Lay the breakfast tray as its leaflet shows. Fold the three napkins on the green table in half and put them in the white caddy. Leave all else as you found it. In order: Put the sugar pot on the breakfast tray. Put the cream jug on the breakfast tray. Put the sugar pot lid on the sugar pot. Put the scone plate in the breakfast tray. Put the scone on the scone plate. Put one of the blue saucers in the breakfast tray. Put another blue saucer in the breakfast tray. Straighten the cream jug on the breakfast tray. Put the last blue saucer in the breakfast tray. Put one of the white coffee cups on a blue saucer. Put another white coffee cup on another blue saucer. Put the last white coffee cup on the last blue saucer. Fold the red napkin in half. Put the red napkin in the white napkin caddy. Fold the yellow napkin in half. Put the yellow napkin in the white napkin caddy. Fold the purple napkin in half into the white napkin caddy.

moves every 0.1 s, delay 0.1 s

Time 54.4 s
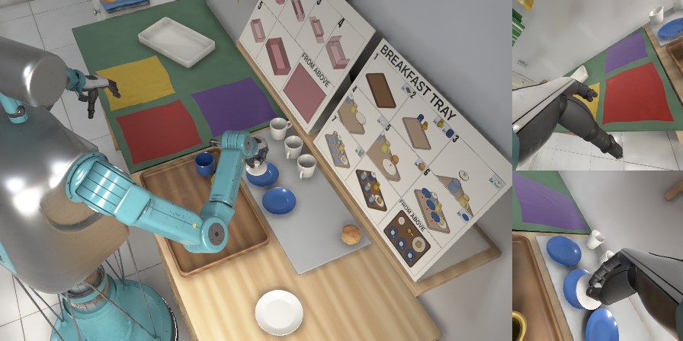C550 R494822523500600500557500582006t516535624i521553624m504559625e463788434 L372799564500600500444500417096t515512623i521394624m504394625e307797523

R459499515500498501500t500509497
R458500515m500494498
R458500514500498500500t500510497
R459500514i499495498
R461500513500498500500t500511497
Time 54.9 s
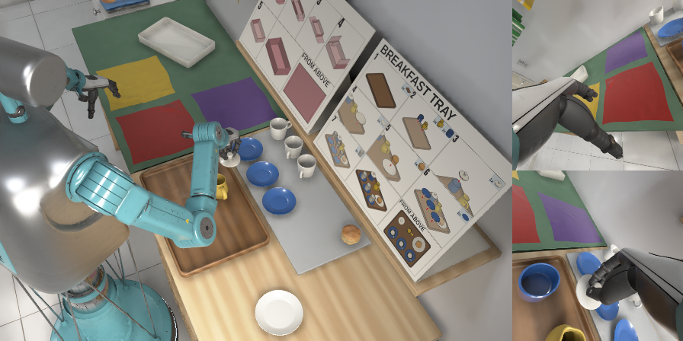C550 R470822532500600500554500584006t516535624i521554625m504559625e455792441 L372799564500600500444500417096t515512623i521394624m504394625e307797523

R465502512i499494498
R471504510
R479506507t500512496
R487506504
R493506502
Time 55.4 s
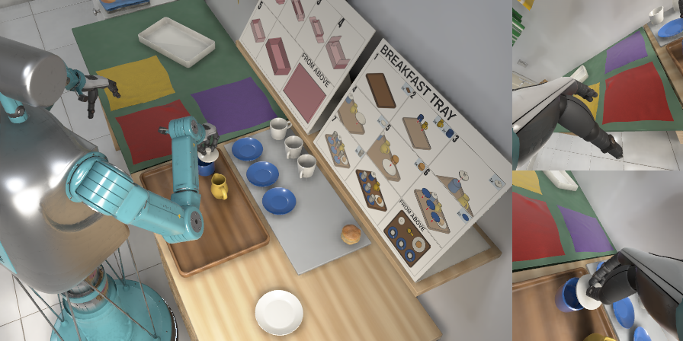C550 R454823537500600500552500585006t516535624i521553625m503559626e447795446 L372799564500600500444500417096t515512623i521394624m504394625e307797523

R496504501
hold
R499500500
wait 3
R500500500
R499501500
R498502499
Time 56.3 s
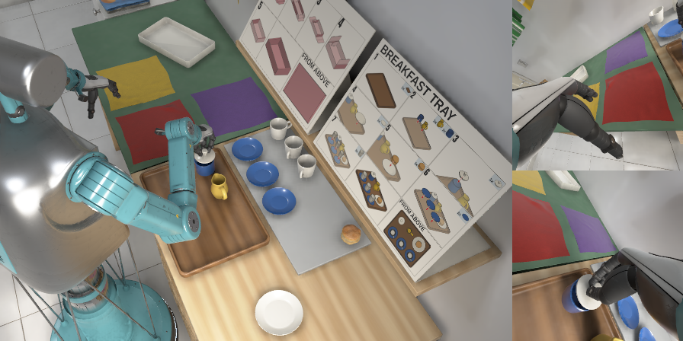C550 R451825538500600500552500585006t516535624i521553625m503559626e445795447 L372799564500600500444500417096t515512623i521394624m504394625e307797523

R497502499
R498502499
hold
R500502500
R500502500
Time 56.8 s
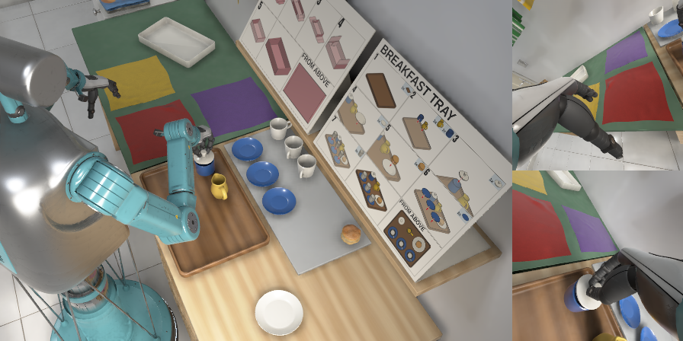C550 R451826538500600500552500585006t516535624i521553625m503559626e445796446 L372799564500600500444500417096t515512623i521394624m504394625e307797523

R500502500
R500502500
hold
R500502500
R500502500
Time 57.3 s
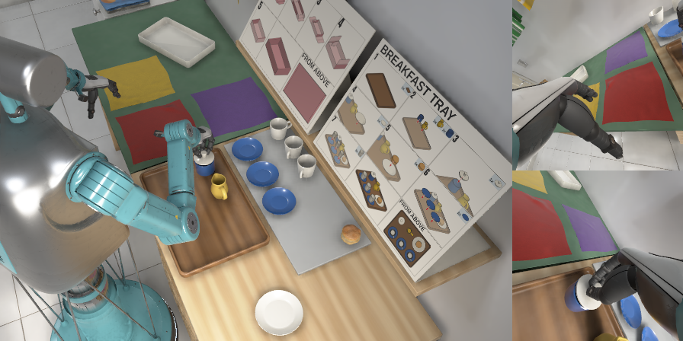C550 R451827538500600500552500585006t516535624i521553625m503559626e444796446 L372799564500600500444500417096t515512623i521394624m504394625e307797523

R500502500
R500501500
R500502500
R500502500t499511497m501493497
R500502500
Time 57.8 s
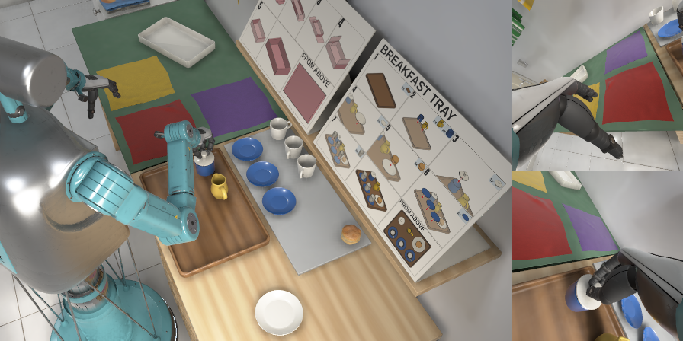C550 R451828538500600500552500585006t516535624i521553625m503559626e444796446 L372799564500600500444500417096t515512623i521394624m504394625e307797523

R500501500
R500502500
hold
R500502500
hold
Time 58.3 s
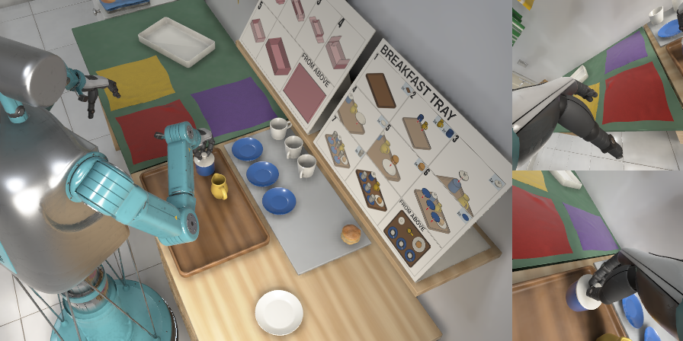C550 R451829538500600500552500585006t515535625i521553625m504559626e444796445 L372799564500600500444500417096t515512623i521394624m504394625e307797523

R500502500
R500502500
R500503500
hold
R500500500t500513496
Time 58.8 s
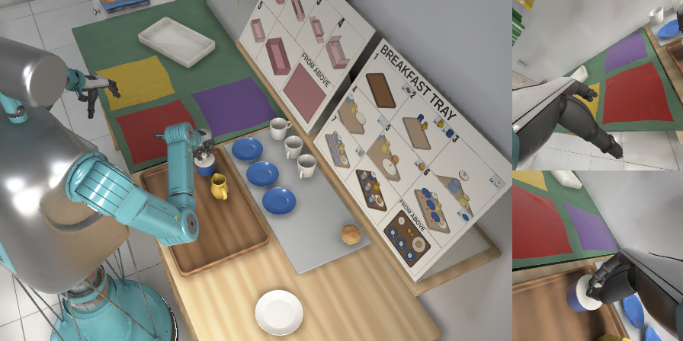C550 R451830538500600500552500585006t515535625i521553625m504558625e444796445 L372799564500600500444500417096t515512623i521394624m504394625e307797523

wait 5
Rt500512496i500496498m501494498
Rt500505498i500498499m500497499
Rt500499500i500501500m499500500
Rt500499500m500501500
R500500499t500499500i500502500m500502500
Rt500498500i500502500m500503500
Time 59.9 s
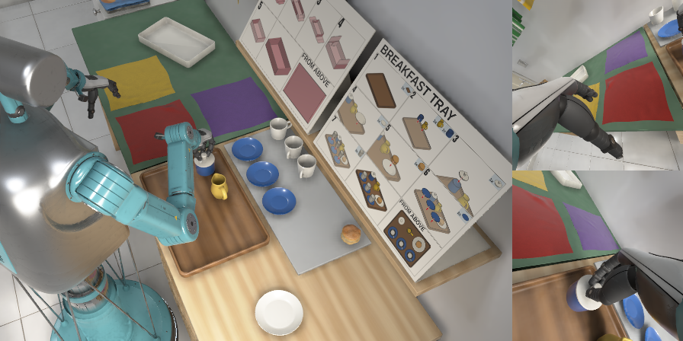C550 R451829538500600500552500585009t516533625i521554625m503559625e444796445 L372799564500600500444500417096t515512623i521394624m504394625e307797523

Rt500496500i500504500m500505500
Rt500492500i500514500m500511500
Rt500488500i500522500m501517500
Rt500488500i500518500
Ri500509500m500506500
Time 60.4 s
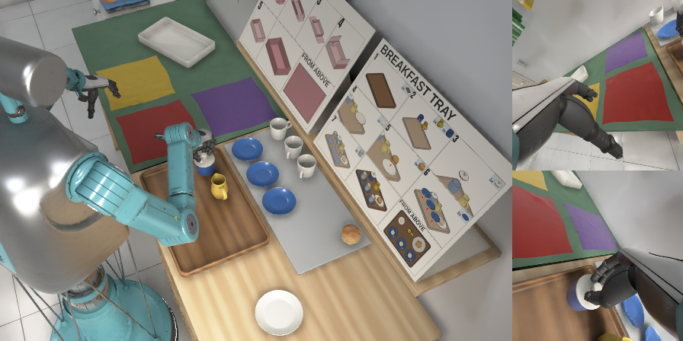C550 R451829537500600500552500585024t515527625i521563625m503568625e444796445 L372799564500600500444500417096t515512623i521394624m504394625e307797523

hold
hold
hold
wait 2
R500497501
R500493500
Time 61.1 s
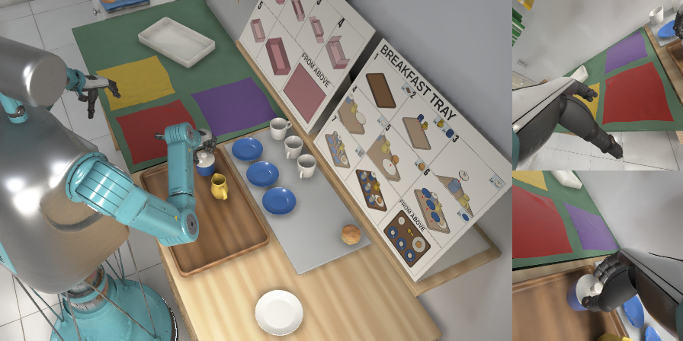C550 R451829537500600500552500585045t515517625i521577625m504577625e444796445 L372799564500600500444500417096t515512623i521394624m504394625e307797523

R500486499
R501481498
R502479497
R502480496
R502485496
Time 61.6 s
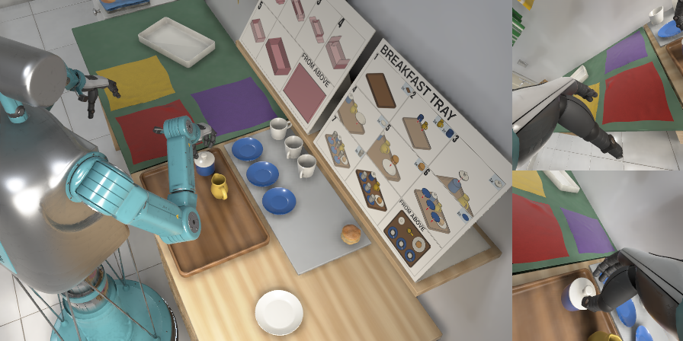C550 R451821537500600500552500585045t515517625i521577625m504577625e445796446 L372799564500600500444500417096t515512623i521394624m504394625e307797523

R502490497
hold
R500498500
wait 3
Rt500499500i500503500
Rt500486501i500517499m500509500
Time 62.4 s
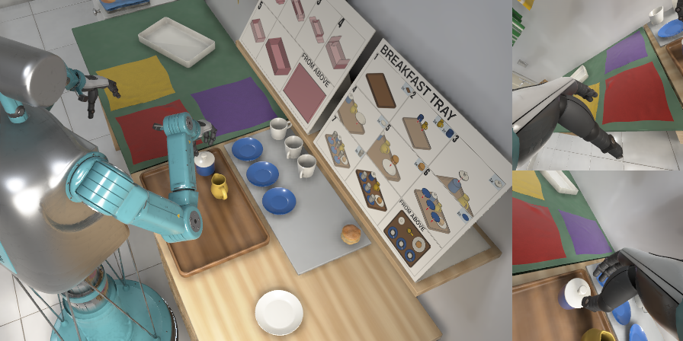C550 R452817536500600500552500585045t515517625i521577625m504577625e446795447 L372799564500600500444500417096t515512623i521394624m504394625e307797523

Rt497468497i500536493m500524498
Rt498457488i500544485m500541490
Rt501463483i499531486m501543484
Rt500476485i500519488
Rt501489491m500514491
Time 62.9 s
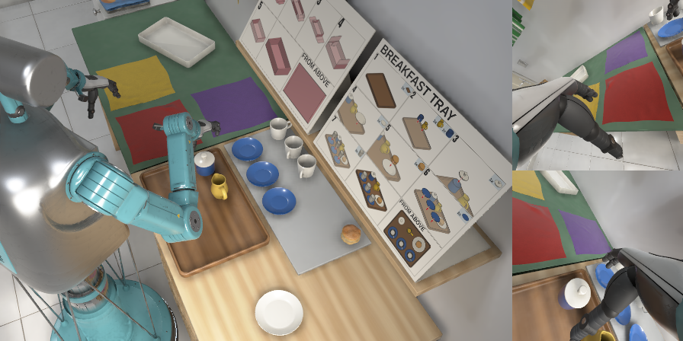C550 R452817536500600500552500585096t515471614i521623612m504622614e446795447 L372799564500600500444500417096t515512623i521394624m504394625e307797523

hold
Rt501498497
R502500497t501502501
R504500492t500505504i500498502m500499501
R509500484t500502502m500498502
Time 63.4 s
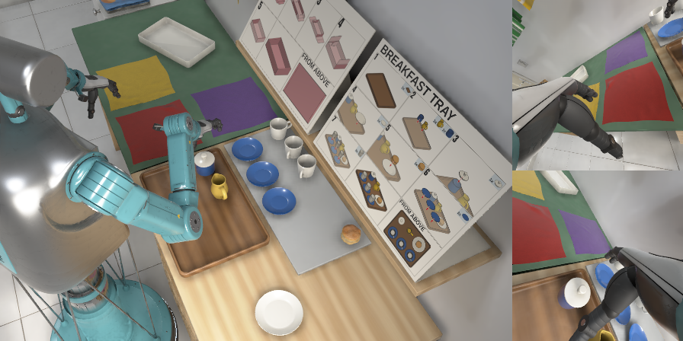C550 R452817535500600500552500585096t515465608i521629607m504630608e446795446 L372799564500600500444500417096t515512623i521394624m504394625e307797523

R514500474500501500500i500499501m500499501
R518500465t500504502i500497502m500498501
R522500458500501500500t500500499i500499500m501500500
R524501454500501500500t500502501i500497502m500499501
R525500453500502500500t500504503i500496502m500498501
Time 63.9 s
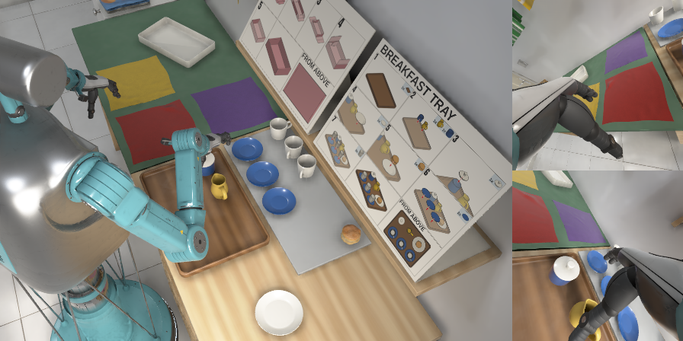C550 R461817518500600501553500585096t515468610i521626610m504628610e451796432 L372799564500600500444500417096t515512623i521394624m504394625e307797523

R525500453t500507505i500494504m500497502
R524500454499502500500t500498500i500501500m500499502e512485451
R524502453t500498499i500502499m500501500
R524503453499502500500t500495497i500504498m500501500
R523505453
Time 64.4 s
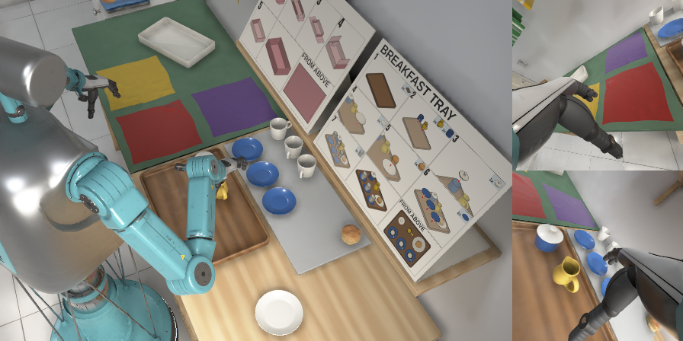C550 R474818494500600500556500583096t515470612i521624611m504627611e457790406 L372799564500600500444500417096t515512623i521394624m504394625e307797523

R521506453500502500500
R521507452
R521508452500502500500
R521509452
R520510452499502500500
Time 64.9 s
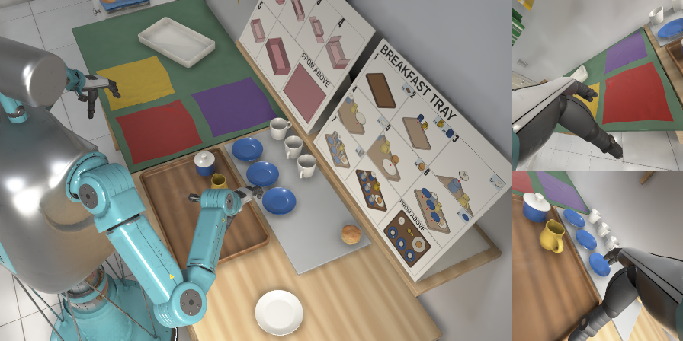C550 R485821470500600501558499581096t515468610i521626611m504627611e455776380 L372799564500600500444500417096t515512623i521394624m504394625e307797523

R520510452499502499500
R521509452
R521509451499502500500
R521509451e484483482
R520509452500502500500e479493487
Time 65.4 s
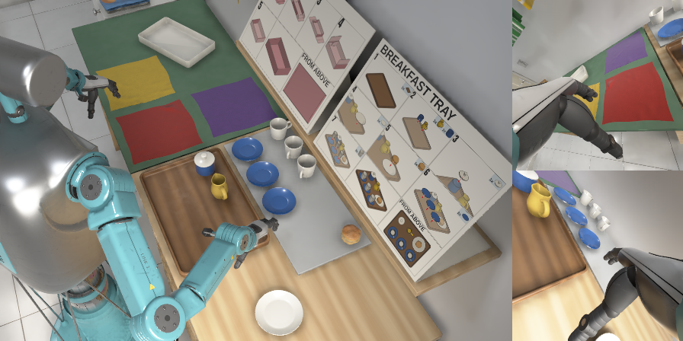C550 R496826445500600500560500580096t515468610i521626611m504627611e446764365 L372799564500600500444500417096t515512623i521394624m504394625e307797523

R520509452500502500500e475505493
R520510453e476512498
R519510455499501500500e485508499
R517512460499501500500e494500498
R515513466e499498498
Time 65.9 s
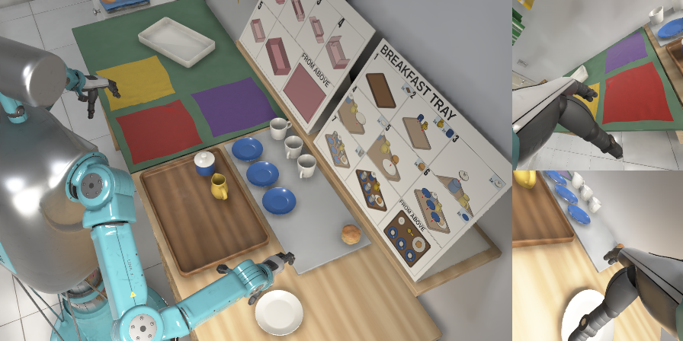C550 R506830421500600500562500578096t515468610i521626611m504627611e436764361 L372799564500600500444500417096t515512623i521394624m504394625e307797523

R512514473500501499500e501500500
R509514481
R506512488
R503509492499500500500
R501505496
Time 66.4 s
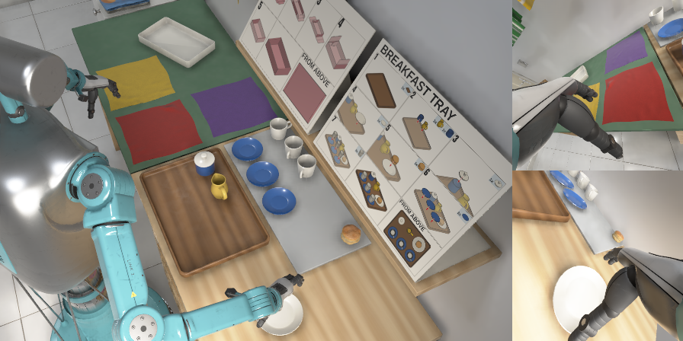C550 R511837410500600501563499577096t515468610i521626611m504627611e436765362 L372799564500600500444500417096t515512623i521394624m504394625e307798524

R501502499
hold
hold
hold
R499502500
R499505500
